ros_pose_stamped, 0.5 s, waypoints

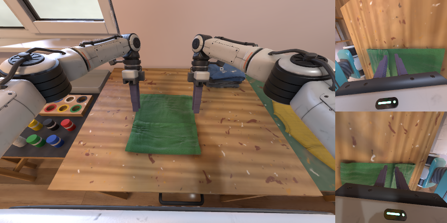R 507 -121 886, -46 0 -89, -89 0 46, 28. L 513 149 886, -46 0 -89, 89 0 -46, 27. Base. Camera 147 1 1304, 63 1 -77, 1 -100 0
right_pose: {position: {x: 0.5068, y: -0.1206, z: 0.8862}, orientation: {x: 0.686, y: -0.688, z: -0.167, w: 0.168}}
right_gripper: {position: 0.0280}
left_pose: {position: {x: 0.5127, y: 0.1489, z: 0.8860}, orientation: {x: -0.688, y: -0.687, z: 0.167, w: 0.167}}
left_gripper: {position: 0.0269}
base: {forward: 0.0000, left: 0.0000, turn_left: 0.000}

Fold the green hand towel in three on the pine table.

right_pose: {position: {x: 0.6178, y: -0.1183, z: 0.8748}, orientation: {x: 0.706, y: -0.708, z: -0.021, w: 0.024}}
right_gripper: {position: 0.0310}
left_pose: {position: {x: 0.6259, y: 0.1515, z: 0.8743}, orientation: {x: -0.708, y: -0.706, z: 0.020, w: 0.020}}
left_gripper: {position: 0.0299}
base: {forward: -0.0002, left: 0.0000, turn_left: 0.000}
